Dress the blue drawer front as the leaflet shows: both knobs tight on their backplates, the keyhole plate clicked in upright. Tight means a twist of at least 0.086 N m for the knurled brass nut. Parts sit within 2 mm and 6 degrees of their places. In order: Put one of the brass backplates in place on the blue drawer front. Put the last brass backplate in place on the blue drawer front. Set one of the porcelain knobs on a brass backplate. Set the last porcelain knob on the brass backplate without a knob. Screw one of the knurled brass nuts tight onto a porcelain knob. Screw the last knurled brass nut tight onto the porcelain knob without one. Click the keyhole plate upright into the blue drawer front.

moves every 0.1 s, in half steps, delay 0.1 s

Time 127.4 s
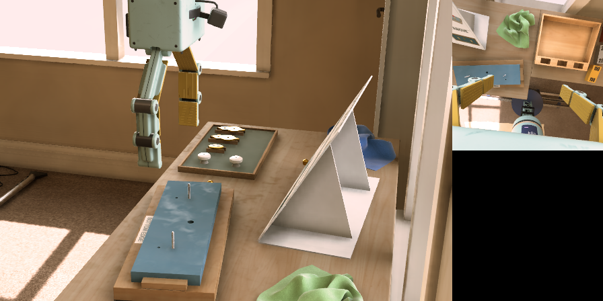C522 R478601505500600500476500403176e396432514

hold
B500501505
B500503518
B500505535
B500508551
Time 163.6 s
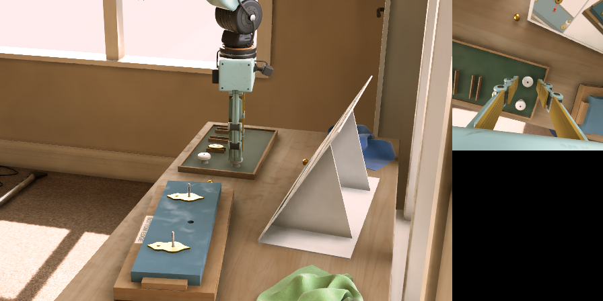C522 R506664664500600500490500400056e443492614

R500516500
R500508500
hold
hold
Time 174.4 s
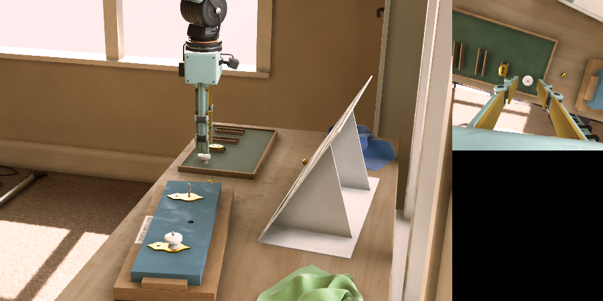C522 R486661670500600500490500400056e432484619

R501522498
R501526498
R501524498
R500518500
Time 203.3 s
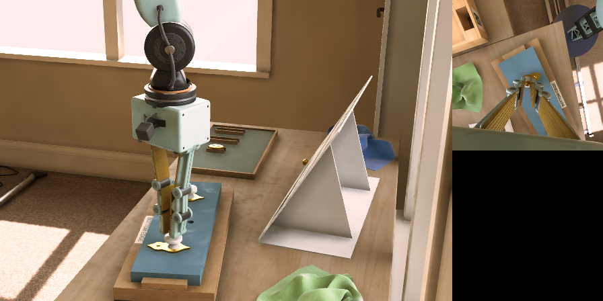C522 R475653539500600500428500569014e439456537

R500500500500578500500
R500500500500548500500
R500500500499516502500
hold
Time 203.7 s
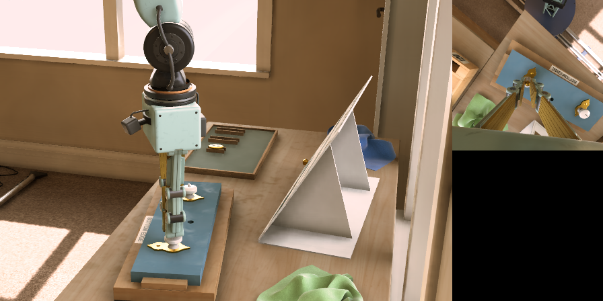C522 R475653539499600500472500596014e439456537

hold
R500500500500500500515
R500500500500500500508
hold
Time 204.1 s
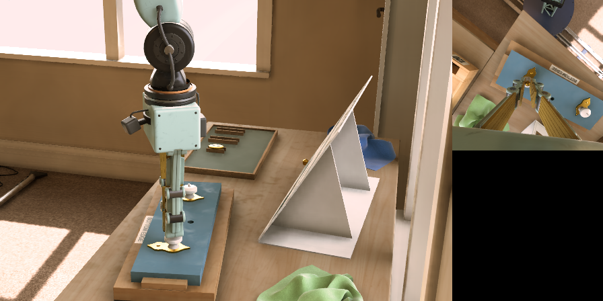C522 R475653539500600500473500596014e439456537

hold
R500500500500494500500
R500500500500466500500
R500500500500434500500
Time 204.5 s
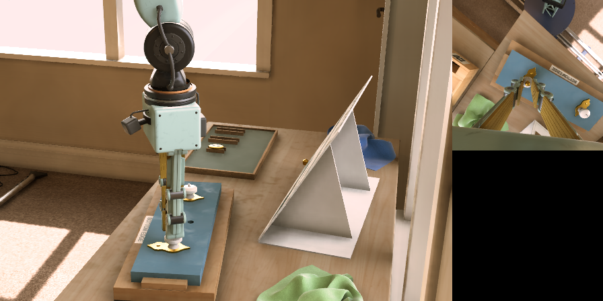C522 R475653539500600500468500595023e439456537

R500500500500418500500
R500500500500416500500
R500500500500418500500
R500500500500418500500
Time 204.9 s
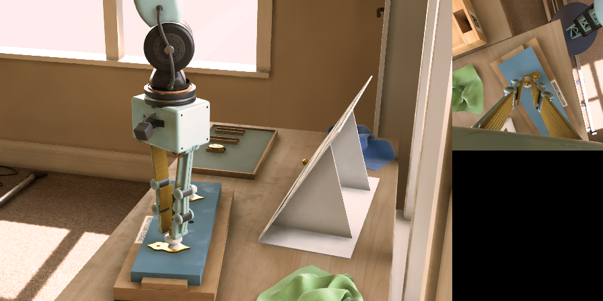C522 R475653539500600500421500561023e439456537

R500500500500416500500
R500500500500416500500
R500500500500418500500
R500500500500420500500
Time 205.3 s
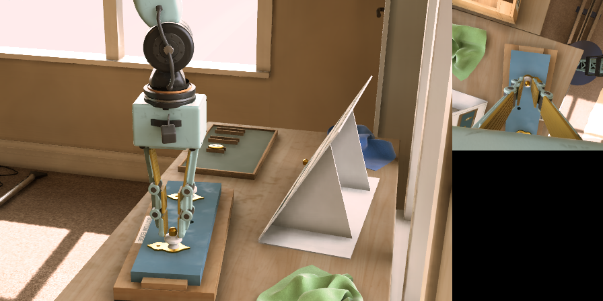C522 R475653539500600500401500510023e439456537

R500500500500422500500
R500500500500422500500
R500500500500422500500
R500500500500420500500
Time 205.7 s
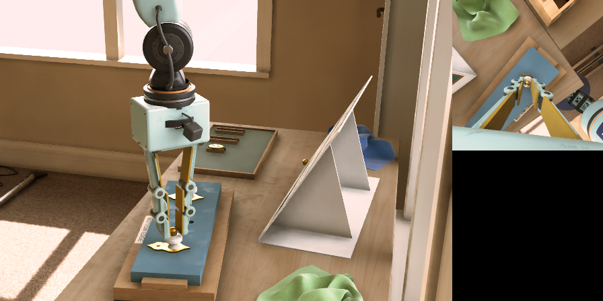C522 R475653539500600500416500446023e439456537

R500500500500422500500
R500500500500422500500
R500500500500420500500
R500500500500420500500
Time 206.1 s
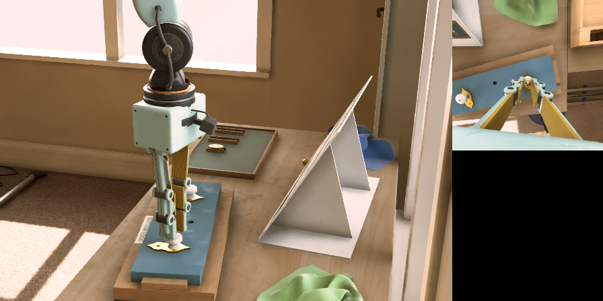C522 R475653539500600500460500408023e439456537

R500500500500422500500
R500500500500420500500
R500500500500418500500
R500500500500418500500
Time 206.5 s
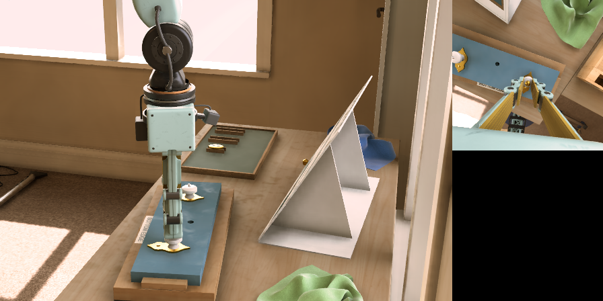C522 R475653539500600500519500402023e439456537

R500500500500418500500
R500500500500418500500
R501500498500416500500
R501500498500416500500
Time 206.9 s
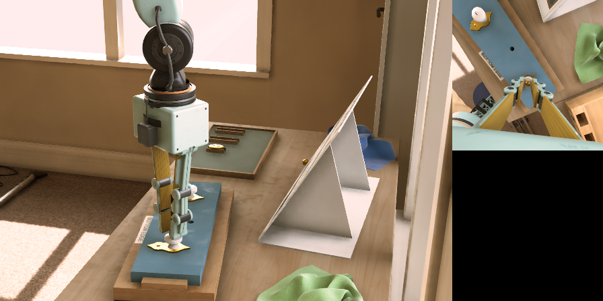C522 R475653539500600501572501431023e439456537

R500500500500418500500
R500500500498418499500
R500500500498418499500
R500500500500418500500
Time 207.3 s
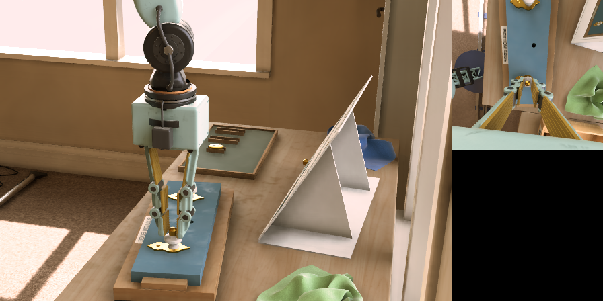C522 R475653539500600500599500486023e439456537

R500500500500418500500
R500500500500416500500
R500500500500416500500
R500500500500418500500
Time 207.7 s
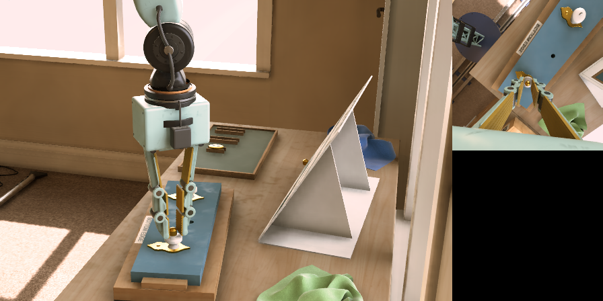C522 R475653539500600500588500547023e439456537

R500500500500418500500
R500500500500418500500
R500500500500418500500
R500500500500418500500
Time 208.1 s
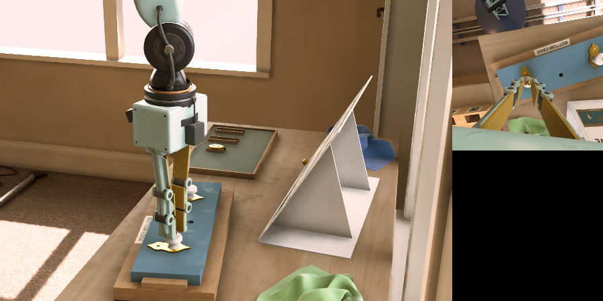C522 R475653539500600500545500589023e439456537

R500500500500442500500
R500500500500474500478
hold
hold
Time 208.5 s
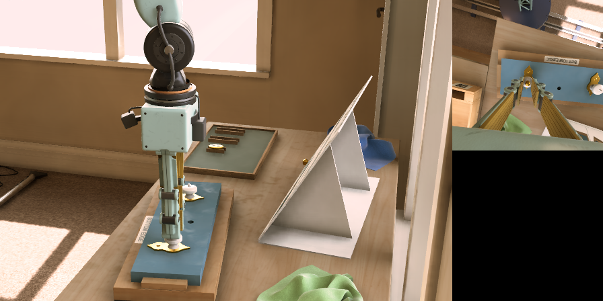C522 R475653539500600500511500599022e439456537

hold
hold
hold
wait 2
R500500500500536500500
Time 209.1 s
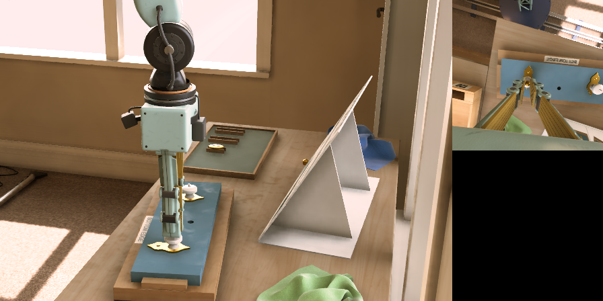C522 R475653539500600500512500599014e439456537

R500500500500570500500
R500500500500582500500
R500500500500582500500
R500500500500584500500
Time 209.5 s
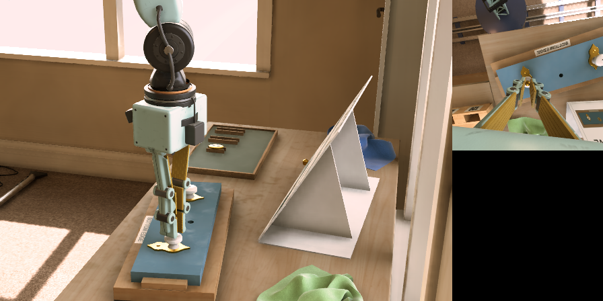C522 R475653539500600500557500582014e439456537

R500500500500584500500
R500500500500582500500
R500500500500582500500
R500500500500584500500
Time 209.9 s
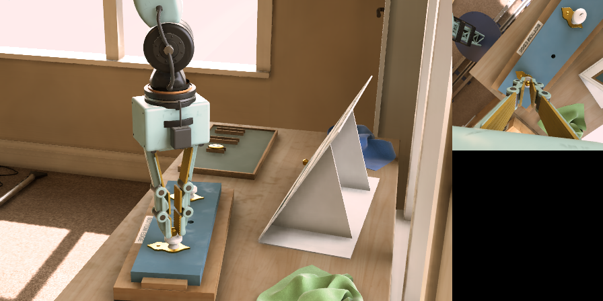C522 R475653539500600500594500534014e439456537

R500500500500584500500
R500500500500584500500
R502500501500582500500
R502500501500582500500
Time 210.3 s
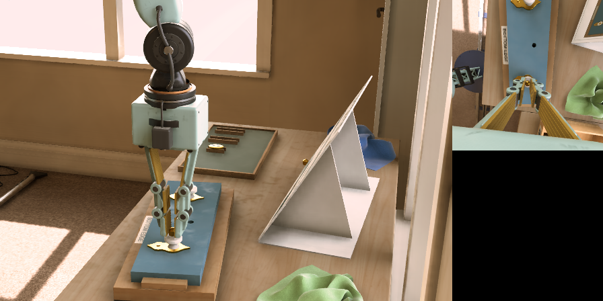C522 R475653539500600500598500479014e439456537

R502500501500584500500
R500500500500584500500
R500500500500582500500
R500500500500582500500
